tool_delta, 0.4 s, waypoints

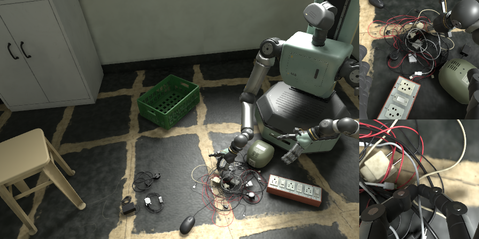R 114 1362 969, -54 82 -16, -35 -4 94, 0, tips 0 -10 146, 23 95 136, 0 4 147, -23 95 136. L 430 1097 877, -77 64 3, 5 1 100, 126, tips 0 76 145, 23 -74 147, 0 -74 147, -23 -74 147. Camera 1405, -7 69 72, 100 9 0

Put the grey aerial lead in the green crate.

R503500497500500500500t500506497i500493504m500492496r500493504 L499500501
